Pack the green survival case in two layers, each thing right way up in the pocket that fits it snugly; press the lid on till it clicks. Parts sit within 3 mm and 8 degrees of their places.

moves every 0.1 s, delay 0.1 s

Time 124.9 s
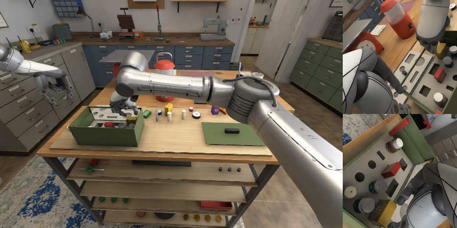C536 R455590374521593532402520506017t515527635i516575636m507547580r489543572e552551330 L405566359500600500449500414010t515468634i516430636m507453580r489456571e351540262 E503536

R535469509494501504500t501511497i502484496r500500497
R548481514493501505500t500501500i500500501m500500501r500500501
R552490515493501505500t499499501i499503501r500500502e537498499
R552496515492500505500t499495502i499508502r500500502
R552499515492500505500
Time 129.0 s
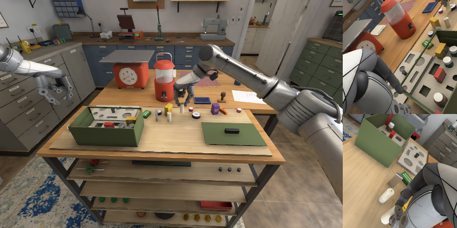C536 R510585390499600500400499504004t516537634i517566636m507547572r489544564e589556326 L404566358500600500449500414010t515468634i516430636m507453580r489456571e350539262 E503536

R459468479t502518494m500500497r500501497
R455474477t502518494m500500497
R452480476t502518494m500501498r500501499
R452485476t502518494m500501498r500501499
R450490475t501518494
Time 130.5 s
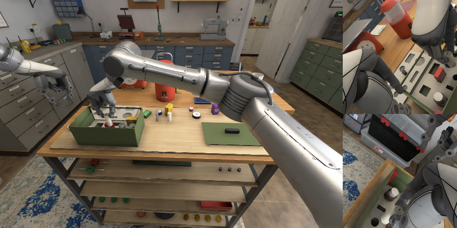C536 R438585356500600500400500504004t516537634i517566636m507548568r489546560e546551330 L405566359500600500449500414010t515468634i516430636m507453580r489456571e351540262 E503536

R500530498t501518494
R501518499t501518494
R501508499t501518494
Rt501518494
Rt501518494
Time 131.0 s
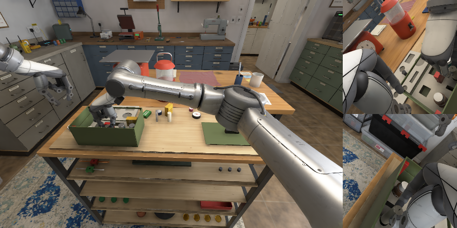C536 R438594356499600500400500504004t516537634i517566636m507548568r489546560e546557330 L405566359500600500449500414010t515468634i516430636m507453580r489456571e351540262 E503536

Rt501518494
R502501499500500501500t501518494
R503502500500500503500t501518494
R503503500500500503500t501518494
R502503499t501518494
R501504499t501518494
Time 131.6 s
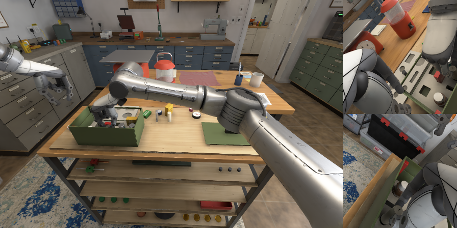C536 R438595356496600500400496504004t516537634i517566636m507548568r489546560e548559330 L405566359500600500449500414010t515468634i516430636m507453580r489456571e351540262 E503536

R501504499t501518494
R501504499t501518494
R501503499t501518494
R501503499t501518494
Rt501518494
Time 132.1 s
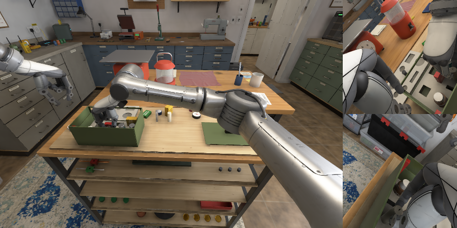C536 R438597356497600500400497504004t516537634i517566636m507548568r489546560e548560330 L405566359500600500449500414010t515468634i516430636m507453580r489456571e351540262 E503536

Rt501518494
Rt501518494
Rt501518494
R501502498t501518494
R501505498501500501500t501518494e501498500
R501508499502500501500t501518494
R501507500t500518494
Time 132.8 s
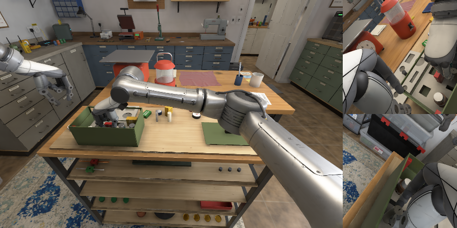C536 R438599356496600501400496504004t516537634i517566636m507548568r489546560e549560330 L405566359500600500449500414010t515468634i516430636m507453580r489456571e351540262 E503536

R501506499t500509497i501491497
Rt500501500i500499500
Rt500499500i500501500
hold
Rt500499500i500501500
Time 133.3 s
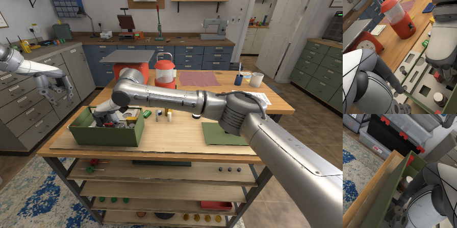C536 R438600356496600501400496504007t516535635i517568636m507548568r489546560e549561330 L405566359500600500449500414010t515468634i516430636m507453580r489456571e351540262 E503536

hold
Rt499495500i500504500m500500501r500500501
Rm500500502r500498505
Rt500497500m500499508r500499506
Ri499500500m500500506r500499506
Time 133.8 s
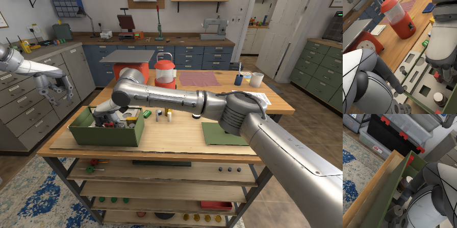C536 R438600356496600501400496504014t515530635i517572636m507548571r489545564e549561330 L405566359500600500449500414010t515468634i516430636m507453580r489456571e351540262 E503536

R501495499t501502500i500497500m499499510r500499507
R502486499t501507498i501493498m499500505r500499505
R506476502t500503500i500497500m500500504
R513467507t500503499i500497499m500500501
R523466515500500499500t500507498i500492498m500500499r500500498
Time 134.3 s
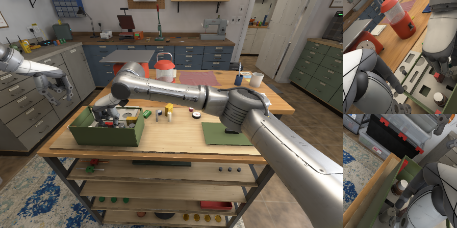C536 R439593357496600501400496504007t516534634i517568635m507547579r489544571e549558330 L405566359500600500449500414010t515468634i516430636m507453580r489456571e351540262 E503536

R532471522t500499500i499500500m500500501r500500501
R538479526499499499500t500503499i501496499m500500499r500500499
R541485528t499496501i499504501m500500501r500500501
R542491530t499501500i500498500
R543495530500500499500t500506498i501494498m500500498r500500498e515493500
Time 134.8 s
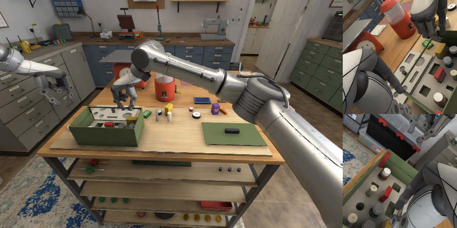C536 R457580370497600501400497503003t516536633i517564635m507547579r489544571e558551331 L405566359500600500449500414010t515468634i516430636m507453580r489456571e351540262 E503536

R543500530500500498500t500498501i500502501m500500501r500500501e512493500
R542505529500500498500m500500501e510496500
R539514526
R534523523500499499500
R523527515
